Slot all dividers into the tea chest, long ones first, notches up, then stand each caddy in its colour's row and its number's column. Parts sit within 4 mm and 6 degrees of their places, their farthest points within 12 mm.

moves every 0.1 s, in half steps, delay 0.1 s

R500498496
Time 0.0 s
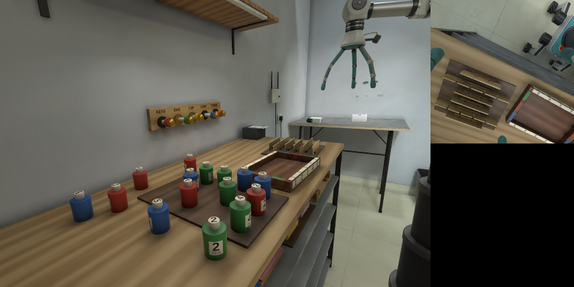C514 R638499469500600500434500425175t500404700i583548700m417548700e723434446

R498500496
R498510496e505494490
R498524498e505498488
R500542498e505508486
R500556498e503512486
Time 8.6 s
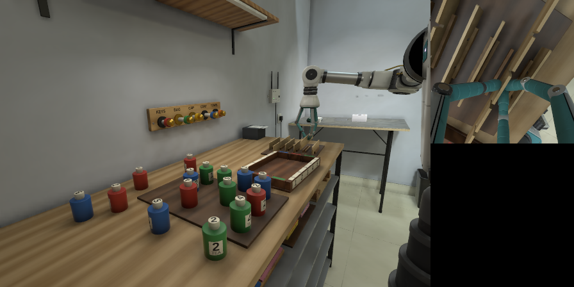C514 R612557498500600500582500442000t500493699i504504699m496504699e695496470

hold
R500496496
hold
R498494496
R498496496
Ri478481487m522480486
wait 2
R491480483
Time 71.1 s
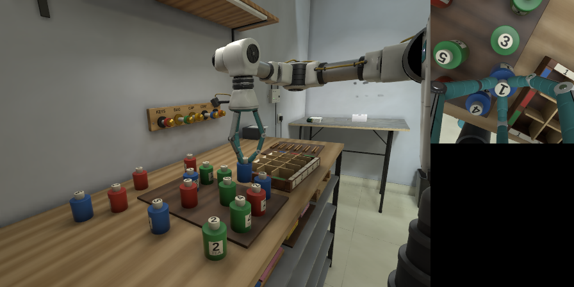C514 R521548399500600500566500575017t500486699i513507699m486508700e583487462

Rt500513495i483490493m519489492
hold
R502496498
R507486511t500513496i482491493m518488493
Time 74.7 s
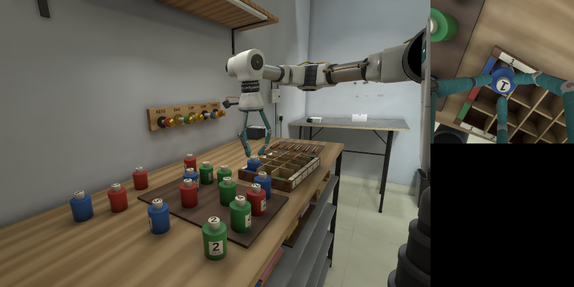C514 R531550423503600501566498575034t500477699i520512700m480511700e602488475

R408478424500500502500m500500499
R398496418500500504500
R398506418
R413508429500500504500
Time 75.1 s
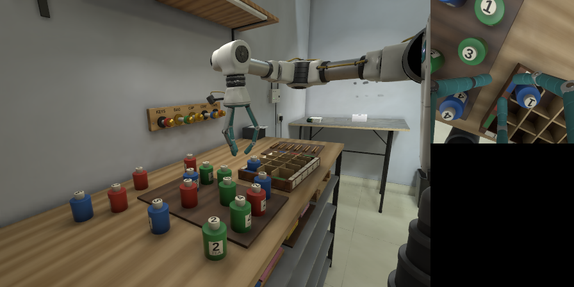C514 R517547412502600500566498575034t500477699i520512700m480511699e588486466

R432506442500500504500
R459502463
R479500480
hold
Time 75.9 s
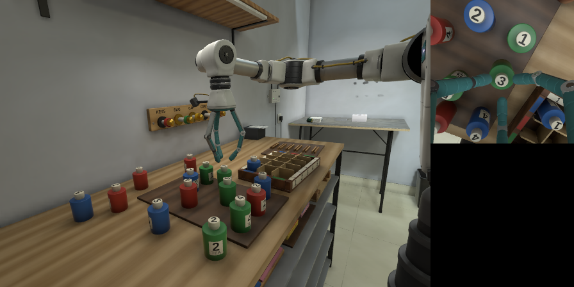C514 R506548404500600500566500575034t500477699i520512700m480511699e577486457

R500540498t500504500i496497500m504498500
R500542498i496497500
R500532496t500504500i496498500m504498500
R500520496500500502500t500504500i495498500m504498500
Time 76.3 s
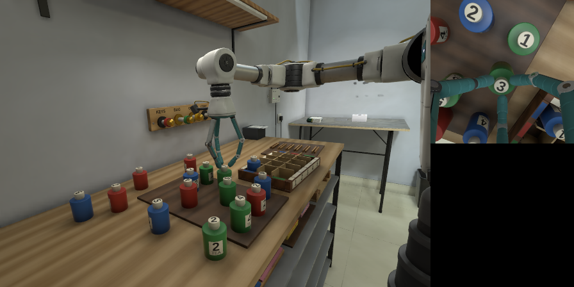C514 R506554404500600500566500575025t500480699i516509700m484509699e577488457

R500510496t500504500i496498500m504498500
Rt500504500i496497500m504498500
R502500498t500502500i497498499m503498499
R500496498t500506498i490494496m509494497
R500486498t500512496i484491493m515491494
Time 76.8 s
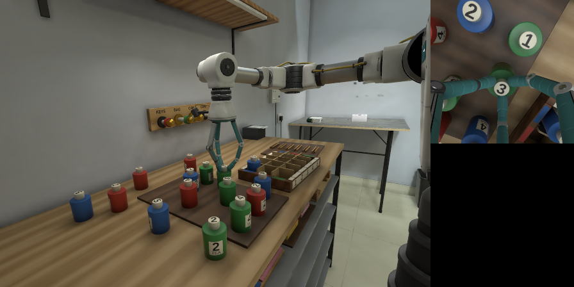C514 R506556404499600500566500575019t500484700i513507700m486508700e577490457

R500472496t500513495i483490493m517490493
R500456496
R502450496
R500460498
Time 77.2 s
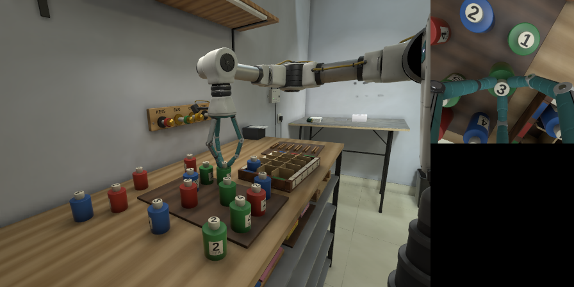C514 R506552404499600500566500575017t500485699i512507699m487508699e577488457

R500474498
hold
hold
hold
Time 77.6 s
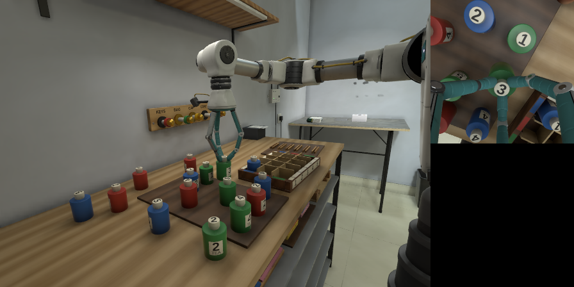C514 R506548404499600500566501575017t500485699i512507699m487508699e577486457

hold
R514480501
R533464509
R569454521
R602458532500500498500
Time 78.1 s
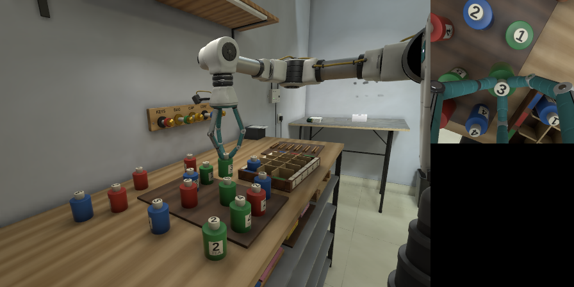C514 R509545405499600500566500575017t500485699i512507699m487508699e578485458

R627468542i483491493
R641476547500500496500
R645480550e619476574
R647484550500500496500e627470568
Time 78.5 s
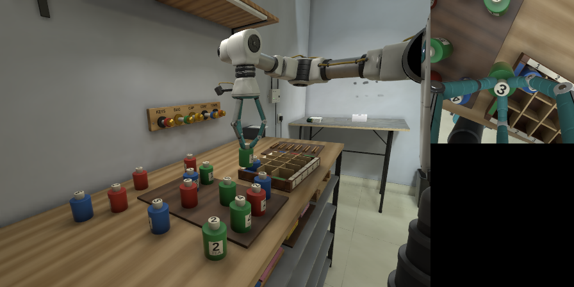C514 R528540411500600500566500575017t500485698i512507699m487508699e591483468

R649484550
R647484548500500496500
R647484548
R639484545500500494500m518490492
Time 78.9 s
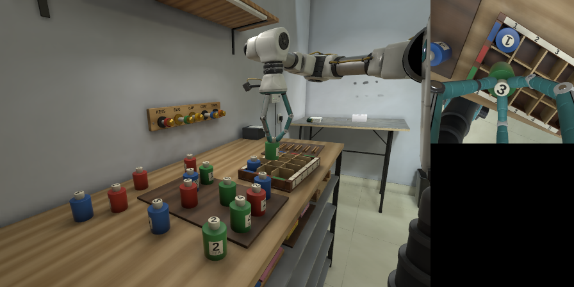C514 R551538420500600500566500575017t500485698i512507699m487508699e611479479

R619486538
R594488528
R559492517
hold
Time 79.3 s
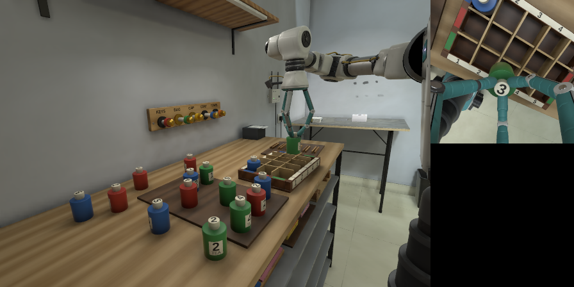C514 R569536426502600500566499575016t500485698i512507699m487508699e630480484

hold
hold
hold
R502520498502500500500
R502542498504500502500
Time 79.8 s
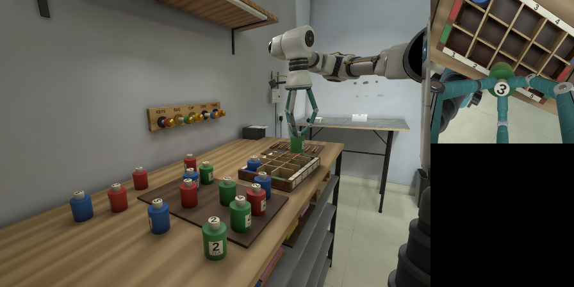C514 R571536427503600500566498575016t500485698i512507699m487508699e634480484

R502566498
R500576498e522534506
R500578498
R500572498500500502500
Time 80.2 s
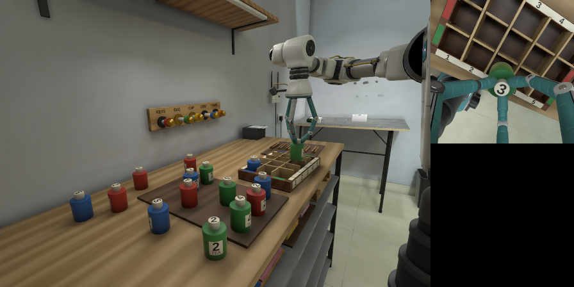C514 R572544427502600502566498575016t500485698i512507699m487508699e635484484

R502558498
R502542498t500508497i487493495m513492495
Rt500503499i496498498m504497498
Rt500499500i501500500m499500500
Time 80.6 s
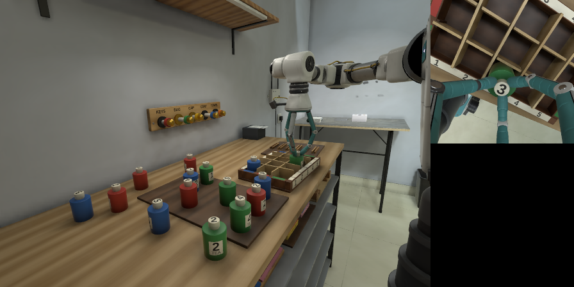C514 R572555427501600501566498575017t500485698i512507699m487508699e636488485

Rt500499500i501501500m499501500
Rt500498500i501501500m499501500
Rt500498500i502501500m498501500
Rt500495500i506503500m495503500
Ri506503500
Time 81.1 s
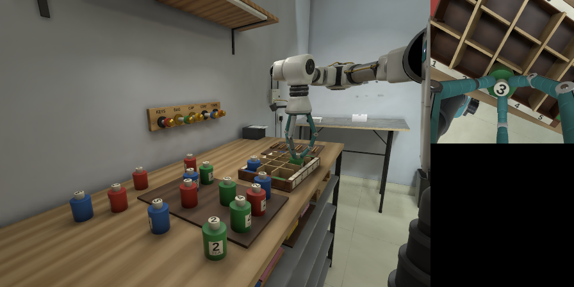C514 R572556427501600501566498575022t500482699i514509699m485509699e637489485

R500496496t500497501
hold
hold
Rt500499500
hold
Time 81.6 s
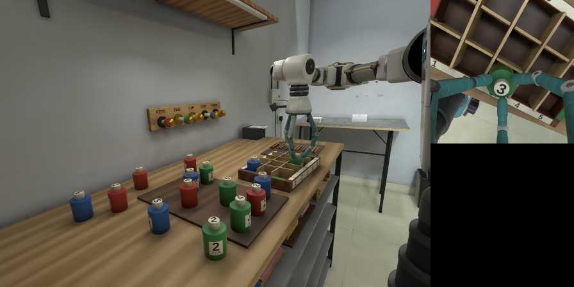C514 R572556427501600501566498575034t500477700i520512699m480512699e637489485

hold
R496478494
R489460485
R471446466
R448448442
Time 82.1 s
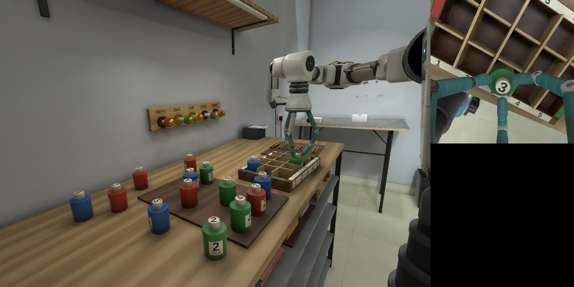C514 R571552426501600501566498575034t500476700i520512699m480512699e636488485

R428462420
R413478407e366484467
R408492398
R406500396500500502500
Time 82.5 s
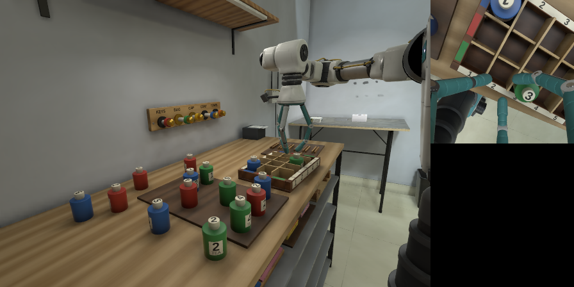C514 R560547415501600501566498575034t500476700i520512699m480512699e619485481

R406502396
R406504396
R410502399498500502500
R413502403
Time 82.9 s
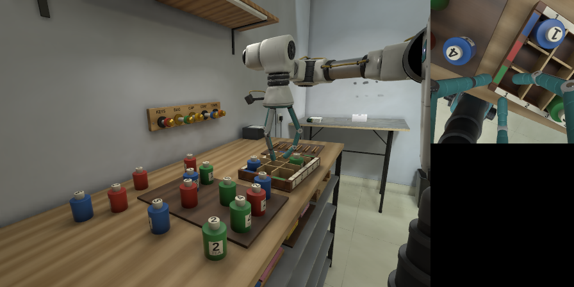C514 R545548399501600501566498575034t500476700i520512699m480512699e597484472

R426500418
R443500435
R465500459
hold
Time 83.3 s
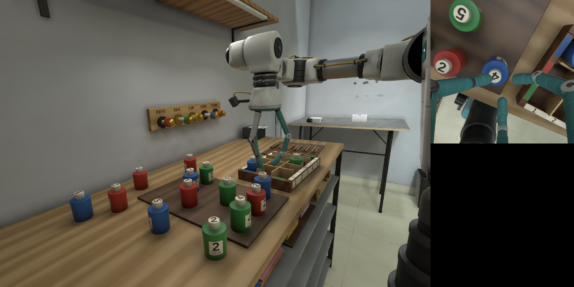C514 R534548387501600501566499575034t500476700i520512699m480512699e582484461

hold
hold
hold
hold
hold
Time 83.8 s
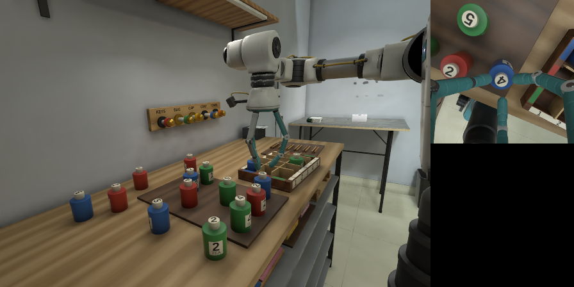C514 R532548386500600500566499575034t500476700i520512699m480512699e580484459

R500500498
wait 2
R498514498
R498528496500500502500t500503500i498499500m502499500
R498540496t500505500i496498500m504497500
R500540496t500505500i496498500
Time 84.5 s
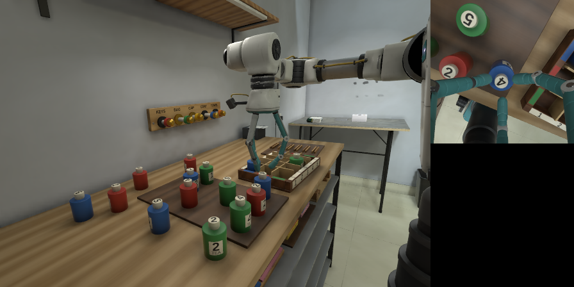C514 R532550386500600500566500575033t500477699i520511699m481512699e580485460

R500532498500500500500t500505500i496498500m504498500
R500520498t500505500i496498500m504498500
Rt500505500i496498500m504498500
Rt500501500i496497500m499500500
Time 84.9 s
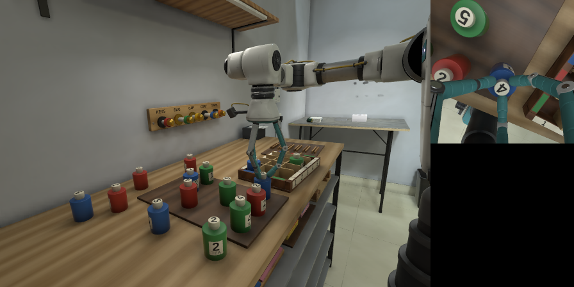C514 R532556386500600500566500575021t500484700i514509699m485509699e580488460

Rt500503499i496497499m504497499
R500496498t500509497i490494496m511493496
R500486496t500511496i489494495m514492495
R500472496
